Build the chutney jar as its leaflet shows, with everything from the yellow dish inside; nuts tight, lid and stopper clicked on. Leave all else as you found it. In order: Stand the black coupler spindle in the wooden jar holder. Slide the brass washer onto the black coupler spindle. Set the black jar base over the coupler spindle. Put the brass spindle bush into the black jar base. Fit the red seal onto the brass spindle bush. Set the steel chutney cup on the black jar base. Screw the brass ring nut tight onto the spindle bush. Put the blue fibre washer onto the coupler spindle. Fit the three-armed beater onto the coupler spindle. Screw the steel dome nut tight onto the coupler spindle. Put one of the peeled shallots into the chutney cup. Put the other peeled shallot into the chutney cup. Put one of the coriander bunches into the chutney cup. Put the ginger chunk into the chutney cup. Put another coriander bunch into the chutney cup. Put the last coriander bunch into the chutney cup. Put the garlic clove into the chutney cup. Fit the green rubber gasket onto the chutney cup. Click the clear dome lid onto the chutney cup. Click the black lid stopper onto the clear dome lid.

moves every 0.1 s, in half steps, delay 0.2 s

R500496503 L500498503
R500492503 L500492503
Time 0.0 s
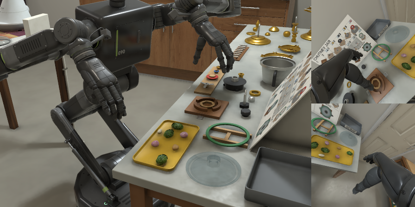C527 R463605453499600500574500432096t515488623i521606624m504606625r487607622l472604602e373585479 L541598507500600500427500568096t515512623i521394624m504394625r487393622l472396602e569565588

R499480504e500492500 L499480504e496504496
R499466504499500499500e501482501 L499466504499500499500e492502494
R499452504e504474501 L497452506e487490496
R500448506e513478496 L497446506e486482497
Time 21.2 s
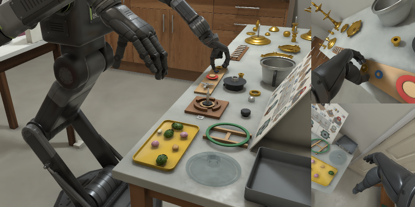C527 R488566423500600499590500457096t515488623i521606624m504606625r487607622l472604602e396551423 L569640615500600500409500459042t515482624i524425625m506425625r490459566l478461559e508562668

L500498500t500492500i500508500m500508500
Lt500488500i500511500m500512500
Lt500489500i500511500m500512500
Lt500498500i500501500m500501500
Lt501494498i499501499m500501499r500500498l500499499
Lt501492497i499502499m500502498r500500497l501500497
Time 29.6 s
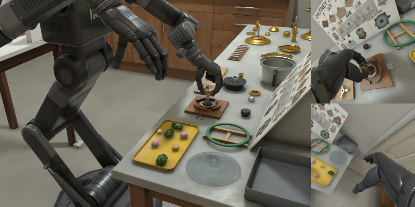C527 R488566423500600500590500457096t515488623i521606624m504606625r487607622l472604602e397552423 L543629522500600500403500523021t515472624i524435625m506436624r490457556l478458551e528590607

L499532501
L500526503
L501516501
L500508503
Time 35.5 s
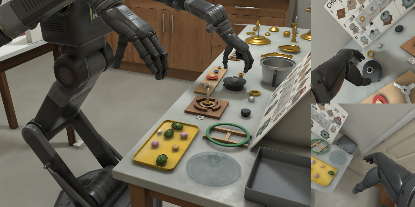C527 R488566423500600499590500457096t515488623i521606624m504606625r487607622l472604602e396552423 L577625567500600500414500551065t515493624i524412626m506413626r490460566l478461560e522569651

L499536501t500496500i500504500m500505500
L501522501499500499500t500496500m500505500
L500510500t500496500i500504500m500506500
Lt500496500i500504500m500506500
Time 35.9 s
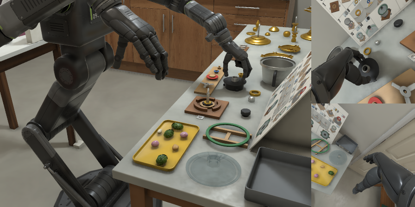C527 R488566423500600499590500457096t515488623i521606624m504606625r487607622l472604602e396552423 L577633567500600500414500551054t515487624i524416626m506420626r490460566l478461560e522571650

Li500504500m500506500
Lt500496500i500505500m500506500
Lt500496500i500506500m500506500
Lt500496500i500506500m500506500
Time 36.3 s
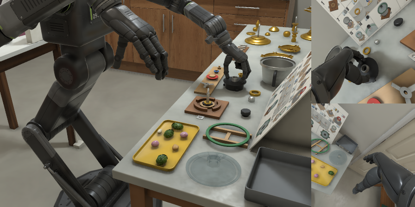C527 R488566423500600499590500457096t515488623i521606624m504606625r487607622l472604602e396552423 L577634567500600500414500551044t515483624i524421626m506427626r490460566l478461560e522572650

Lt500496500i500506500m500506500
Lt500496500i500507500m500506500
Lt500496500i500507500m500506500
Lt500495500i500507500m500506500
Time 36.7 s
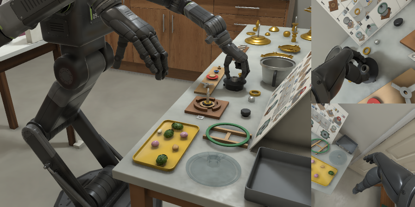C527 R488566423500600499590500457096t515488623i521606624m504606625r487607622l472604602e396552423 L577634567500600500414500551032t515478625i524428626m506434626r490460566l478461560e522572650

Lt500495500i500507500m500506500
Lt499500500i500507500m500501499
Li500507500
hold
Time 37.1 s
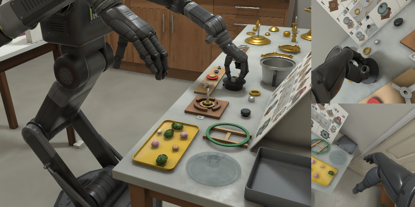C527 R488566423500600499590500457096t515488623i521606624m504606625r487607622l472604602e396552423 L577634567500600500414500551023t515476625i524437626m506438627r490460566l478461560e522572650

Lt501489498i499503498m500506498r500500499
Lt502483497i499504498m500508498r500500497l501500497
Lt502484497
Lt501485496i499506498m500508497r500500497
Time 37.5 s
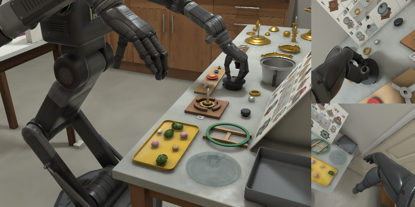C527 R488566423500600499590500457096t515488623i521606624m504606625r487607622l472604602e396552423 L577634567500600500414500551021t515476625i524440626m506439625r490460566l478461560e522572650

Lr500500497l501499497
hold
Lm499509497r500500497
Lr500500497l500500498
hold
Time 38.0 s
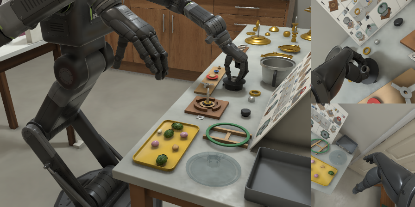C527 R488566423500600499590500457096t515488623i521606624m504606625r487607622l472604602e396552423 L577634567500600500414500551020t516475625i524440626m507439626r490460561l479460555e522572650

Lr500499497l500500498
hold
hold
L497486500m500509496r499499499l500499499
L496470496
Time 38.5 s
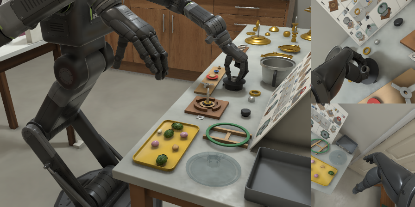C527 R488566423500600499590500457096t515488623i521606624m504606625r487607622l472604602e396552423 L577634567500600500414500551020t516475624i524440626m506439626r490459557l479460552e522572650

L484446479
L470430459r500498499l500499499
L456422442t501484496
L451426434t501482495i498507497m499510495
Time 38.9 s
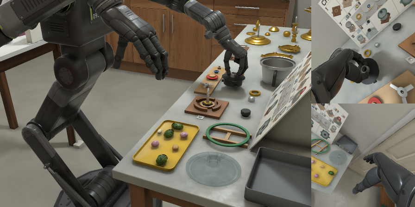C527 R488566423500600499590500457096t515488623i521606624m504606625r487607622l472604602e396552423 L574625563500600500414500551020t516475624i524440625m507439626r490458556l478459551e523570649

L446426429501498501500t501480495m499511495
L445430428
L446432429e537498432
L446432426e537496424
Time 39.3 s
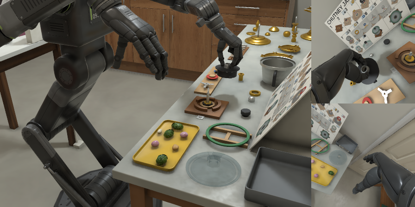C527 R488566423500600499590500457096t515488623i521606624m504606625r487607622l472604602e396552423 L565612551500600500414500550020t516475625i524441625m506439626r490457556l478459551e527571643

L445434425500498500500e535494417
L442438425
L443442426
L448452434
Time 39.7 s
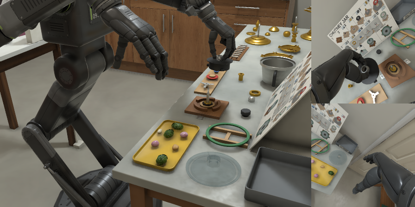C527 R488566423500600499590500457096t515488623i521606624m504606625r487607622l472604602e396551423 L552597534500600500413500549020t516475625i524440625m506439626r490457556l478459551e536570623

L458478446
L470512465
L486556483499498501500
L494590497e483540511
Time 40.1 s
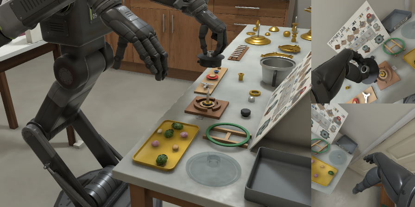C527 R488566422500600500590500457096t515488623i521606624m504606625r487607622l472604602e396551423 L544593522500600500413500549020t516475625i524440625m506439626r490457556l478459551e539570608

L499608504e479544521
L500606503e479544518
L499590501e479538513
L500570503
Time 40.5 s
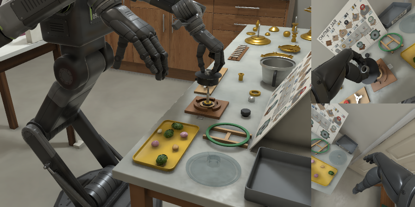C527 R488566423500600499590500457096t515488623i521606624m504606625r487607622l472604602e397552423 L543613521499600500413499549020t516475625i524440625m506439626r490457556l478459551e535579611

L500546503
L499530504i499507499m499512495
L500512503
hold
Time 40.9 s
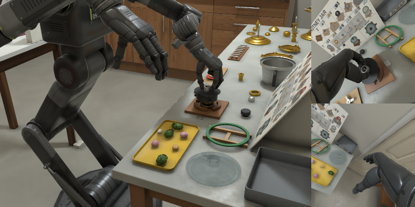C527 R488566423500600500590500457096t515488623i521606624m504606625r487607622l472604602e397552423 L543624521499600500413499549020t516475625i524440625m506439626r490457556l478459551e532583612

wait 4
L500498503
hold
L500498503
hold
hold
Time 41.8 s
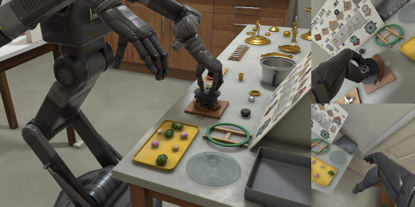C527 R488566423500600500590500457096t515488623i521606624m504606625r487607622l472604602e397552423 L543625521499600500413500549020t516474625i524440626m506439626r490457556l478459551e532584613

L500498503t499481495i498507497m500512494
hold
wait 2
L501498501501506501500
L504502501503516503500
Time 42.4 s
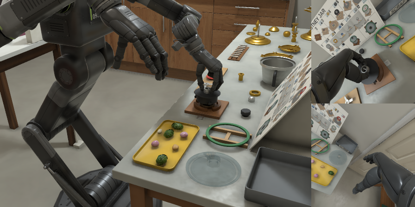C527 R488566423500600500590500457096t515488623i521606624m504606625r487607622l472604602e397552423 L543625522499600500413500549020t515475625i524441625m507440626r490457556l478459551e532584613

L506504500504518507500
L504508501504510513500
L503508500504504513500
L503506500503500508500
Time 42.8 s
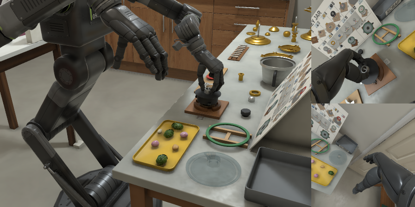C527 R488566423500600499590500457096t515488623i521606624m504606625r487607622l472604602e397552423 L544626521496600503418495556020t515475625i524441625m507439626r490457556l478459551e532582614

L503502500
L506500500501500501500
L504500499500500500500
L503500500497500497500
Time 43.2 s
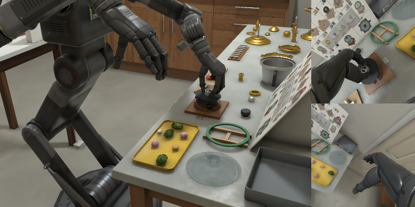C527 R488566423500600500590500457096t515488623i521606624m504606625r487607622l472604602e397552423 L544627521491599504418490557020t515475625i524441625m507439626r490457556l478459551e532582613

L499502504497500494500
L496502507496500490500t501480495i499505498m499512494
L494502506496500487500
L493502504493500487500
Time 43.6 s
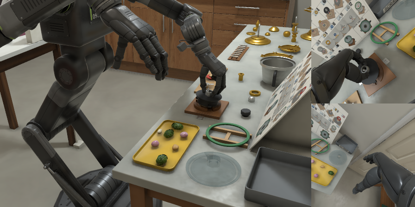C527 R488566423500600499590500457096t515488623i521606624m504606625r487607622l472604602e397552423 L545628521493600503418492557020t515475625i524441625m507440625r490457556l478459551e532583613

L493500504494498489500
L494502506497494494500
L496502504499498499500
L499502501500508500500e504492507
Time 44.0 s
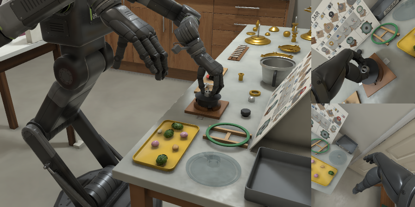C527 R488566423500600499590500457096t515488623i521606624m504606625r487607622l472604602e397552423 L544628521501600500417501556020t515475625i524440625m507440625r490457556l478459551e531585615

L499502501500510500500
L500502503500502500500
L500506503500496500500
L500508503
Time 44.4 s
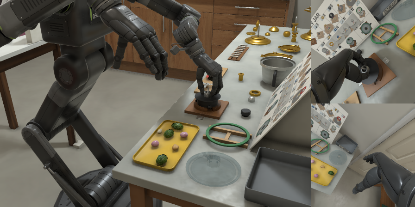C527 R488566423500600499590500457096t515488623i521606624m504606625r487607622l472604602e397552423 L543629522502600499419502559020t516475625i524440625m507440625r490457556l478459551e531584616

L500510503
L501498501
Lt500479494i500503499
hold
